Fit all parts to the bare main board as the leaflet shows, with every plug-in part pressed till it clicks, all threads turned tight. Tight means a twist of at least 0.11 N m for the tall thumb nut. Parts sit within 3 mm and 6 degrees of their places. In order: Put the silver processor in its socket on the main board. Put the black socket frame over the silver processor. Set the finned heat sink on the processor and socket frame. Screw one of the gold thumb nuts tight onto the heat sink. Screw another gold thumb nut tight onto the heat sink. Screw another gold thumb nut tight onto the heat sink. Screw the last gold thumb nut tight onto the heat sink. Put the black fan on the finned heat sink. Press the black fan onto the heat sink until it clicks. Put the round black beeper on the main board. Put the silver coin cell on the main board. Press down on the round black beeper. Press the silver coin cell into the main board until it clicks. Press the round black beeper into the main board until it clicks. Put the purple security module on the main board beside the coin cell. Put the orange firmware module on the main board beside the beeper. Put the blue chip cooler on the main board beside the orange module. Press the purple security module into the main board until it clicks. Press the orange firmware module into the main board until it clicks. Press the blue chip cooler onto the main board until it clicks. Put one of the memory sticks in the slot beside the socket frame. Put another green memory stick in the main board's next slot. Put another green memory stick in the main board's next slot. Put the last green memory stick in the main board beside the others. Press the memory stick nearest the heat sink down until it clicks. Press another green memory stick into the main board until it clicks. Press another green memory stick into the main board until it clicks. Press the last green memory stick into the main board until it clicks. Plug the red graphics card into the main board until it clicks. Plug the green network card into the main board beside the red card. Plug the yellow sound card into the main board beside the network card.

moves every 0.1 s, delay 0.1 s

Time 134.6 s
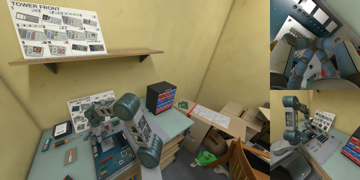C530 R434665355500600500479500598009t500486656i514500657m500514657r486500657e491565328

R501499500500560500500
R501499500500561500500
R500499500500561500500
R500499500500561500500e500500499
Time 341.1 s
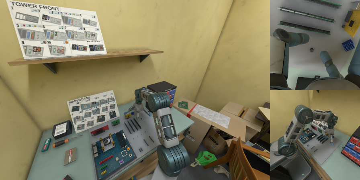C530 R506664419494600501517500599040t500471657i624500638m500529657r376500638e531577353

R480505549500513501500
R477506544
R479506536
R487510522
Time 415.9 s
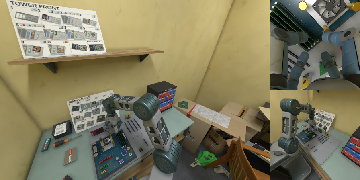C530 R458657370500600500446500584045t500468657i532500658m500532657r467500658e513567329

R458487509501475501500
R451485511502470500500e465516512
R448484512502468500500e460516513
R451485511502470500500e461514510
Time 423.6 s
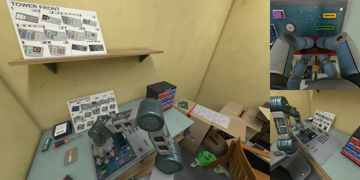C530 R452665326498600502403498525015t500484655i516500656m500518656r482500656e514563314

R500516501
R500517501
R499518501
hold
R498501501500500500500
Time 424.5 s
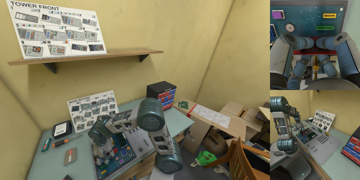C530 R453665326498600502403497525015t500484655i516500655m500518656r482500656e515563313

R498501501
R499501501
R499500501
hold
R499499501
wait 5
Rt500526483i462500471m500461470r539500470
Rt500508496i488500493m500487493r513500493
Rt500499500i501500500m500501500r499500500
Rt500497500i503500500m500503500r497500500
Rt500495500i505500500m500505500r495500500
Rt500491500i509500500m500508500r492500500
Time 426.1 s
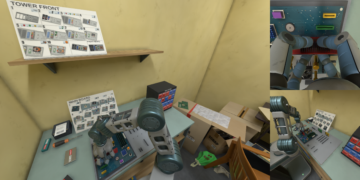C530 R453665326498600502403497525023t500480656i520500656m500521657r479500657e515563313

Rt500490501i510500500m500509500r491500500
Rt500492502i509500501m500506501r494500501
R500499500t500497502i503500501m500502501r498500501
R500494499t500501501
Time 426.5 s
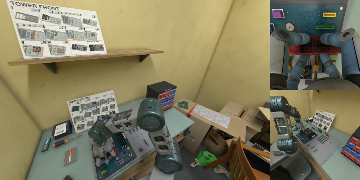C530 R453665326498600502403497526040t500470657i530500657m500529657r471500657e515563313

R500488501
R500483508
R501482515
R500488518
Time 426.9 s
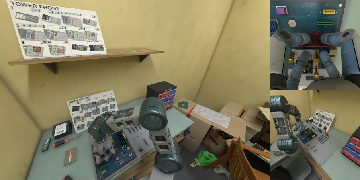C530 R453658329497600502403497525038t500472658i529500657m500528658r472500657e518562314

R500494516
R500498509
hold
hold
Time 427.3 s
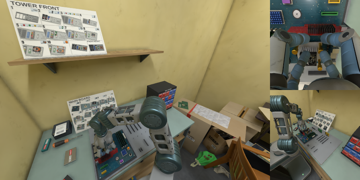C530 R453657333498600502403497525038t500472658i529500657m500528658r472500658e518562315

R500500500
R500498501t500505500i496500500m500495500r505500500
R500489505
R500482512t500505500i496500500m500495500r505500500
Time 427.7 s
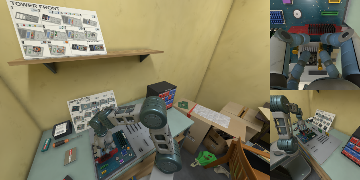C530 R453655334498600502403497525031t500475658i527500657m500525658r475500658e518562315

R500484529t500501500i498500500m500499500r501500500
R500490544t500506497i491500497m500490496r509500496
R500495552t500501500i497500500m500499500r501500500
R501498554
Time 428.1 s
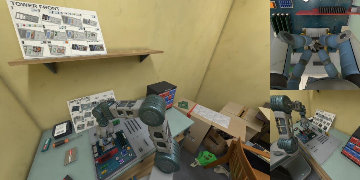C530 R453650350498600502403497526020t500480656i521500656m500519656r480500656e517563320

R501499555
R501499555i501500501
R500498555t500499500
R500498555e486514527
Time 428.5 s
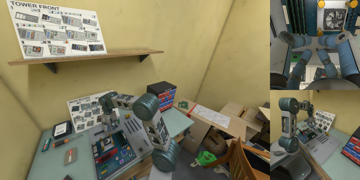C530 R453649374498600502403497525025t500478658i522500657m500522657r478500657e511567331

R500499555501501500500e486516528
R501499553e486518529
R501500547
R500503538502500500500
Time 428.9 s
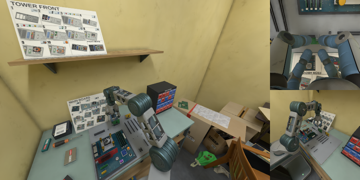C530 R454649396498600502403498526026t500477657i522500657m500522657r478500657e505574343

R500508522
R499511508
R500508500
R500503499
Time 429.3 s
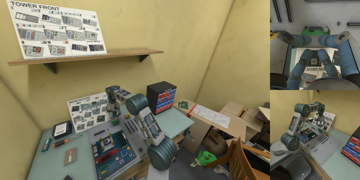C530 R454652402498600503403497526026t500477657i522500657m500522657r478500657e503577347

hold
hold
R500495500
R499492500
R499498500
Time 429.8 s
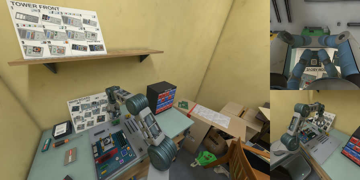C530 R454651402498600504403497526026t500477657i522500657m500522657r478500657e503576346

R500506500
R500507500
hold
hold
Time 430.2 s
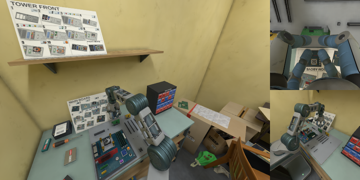C530 R454653402498600504404497526026t500477657i522500657m500522657r478500657e503577346

hold
R501511500
R501522499
R501526499
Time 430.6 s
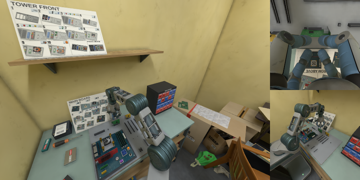C530 R454657402498600503403497526026t500477657i522500657m500522657r478500657e502578347

R501524500
R501520500
R500516500
R500509499
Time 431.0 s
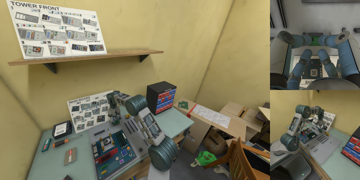C530 R454666402498600503403497526026t500477657i522500657m500522657r478500657e502580348

R500503500
hold
hold
Rt500505500i495500500m500495500r505500500
hold
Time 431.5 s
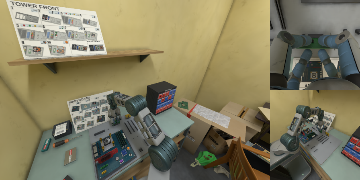C530 R454667402498600504403497526025t500478657i522500658m500522658r478500657e502580348

Rt500505500i495500500m500495500r505500500
Rt500505500i495500500m500495500r505500500
Rt500505500i495500500m500495500r505500500
Rt500505500i495500500m500495500r505500500
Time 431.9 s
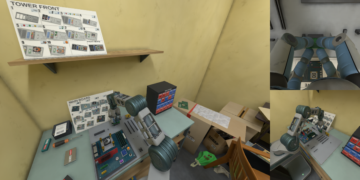C530 R454667402498600504403497526012t500485658i516500658m500515658r485500658e502580348

Rt500505500i495500500m500495500r505500500
Rt500505500i495500500m500495500r505500500
Rt500507496i489500494m500489494r511500494
Rt500522485i468500476m500467476r532500476
Rt500533472i453500454m500453453r547500454
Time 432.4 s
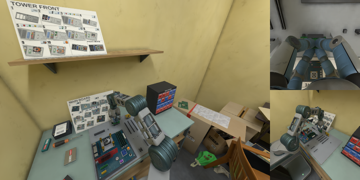C530 R454667402498600504403497526004t500489658i512500658m500512658r488500658e502580348

Rt500536469i451500447m500451447r549500447
Rt500534470i452500448r548500448
Rt500534471r547500449
R500499500i453500449
R500495500
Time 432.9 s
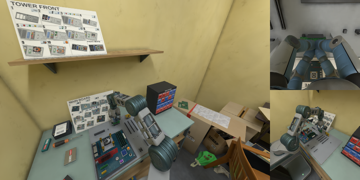C530 R454667402498600504403497526000t500491655i509500656m500510656r490500656e502580348

R500489500
R500482500
R500476500
R500471500
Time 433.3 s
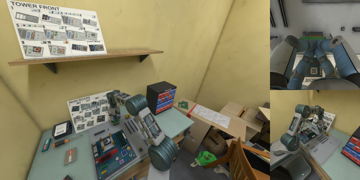C530 R454660402498600504403497526000t500491655i509500656m500509656r491500656e502578347

R501469498e504494495
R504468491e509492490
R509471482
R512479469
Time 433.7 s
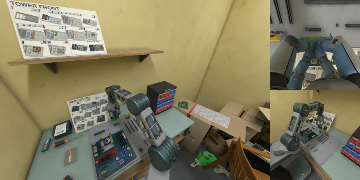C530 R456647398498600504404497526000t500491655i509500656m500509656r491500656e506574343

R511489456499500500500
R505496448
R498498445499500499500
R494499444498500499500
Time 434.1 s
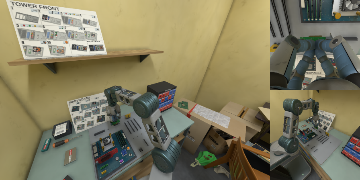C530 R458644377498600504404497526000t500491655i509500656m500509656r491500656e514566330

R493500444
R494500444498499499500
R493499444
R493499444t500533472
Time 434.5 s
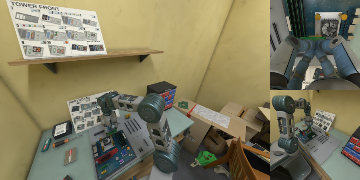C530 R455644354499600502403498525000t500491655i509500656m500509656r491500656e518562320

R494499444498500499500
R494499444
R493501445
R493506448
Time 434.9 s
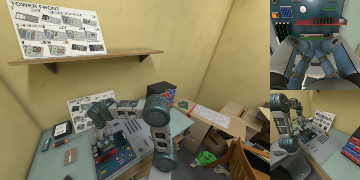C530 R453643333500600501403499525000t500491655i509500656m500509656r491500656e521560315

R494512455498500500500e495503491
R496523472
R499530489
R500528498499499500500
